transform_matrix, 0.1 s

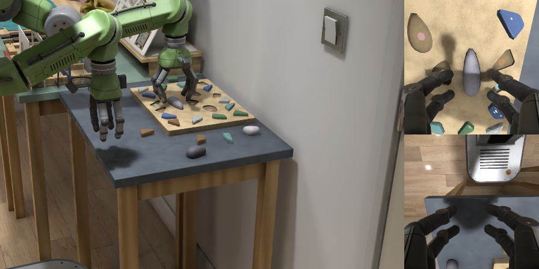R 218 -186 76, 2 0 -100, 0 100 0, 41, tips 18 -29 146, 18 29 146, -18 28 146, -18 -28 146. L 488 55 41, 0 0 -100, -100 1 0, 57, tips 18 37 146, 18 -36 146, -18 -36 146, -18 34 147. Base. Camera -178 -1640 757, 37 83 -42, 92 -40 2
right matrix: -1.000 -0.003 0.018 0.218 -0.003 1.000 -0.003 -0.186 -0.018 -0.003 -1.000 0.076; gripper: 0.041; thumb: 0.018 -0.029 0.146; index: 0.018 0.029 0.146; middle: -0.018 0.028 0.146; ring: -0.018 -0.028 0.146
left matrix: -0.006 -1.000 0.002 0.488 -1.000 0.006 0.001 0.055 -0.001 -0.002 -1.000 0.041; gripper: 0.057; thumb: 0.018 0.037 0.146; index: 0.018 -0.036 0.146; middle: -0.018 -0.036 0.146; ring: -0.018 0.034 0.147
base: 0.000 0.000 0.000

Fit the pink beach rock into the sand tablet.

right matrix: -1.000 -0.003 0.020 0.218 -0.003 1.000 -0.003 -0.186 -0.020 -0.003 -1.000 0.076; middle: -0.018 0.029 0.146; ring: -0.018 -0.029 0.146
left matrix: 0.090 -0.996 0.001 0.477 -0.996 -0.090 0.001 0.063 -0.001 -0.001 -1.000 0.050; gripper: 0.059; thumb: 0.018 0.037 0.147; index: 0.018 -0.038 0.147; middle: -0.018 -0.038 0.147; ring: -0.018 0.038 0.147
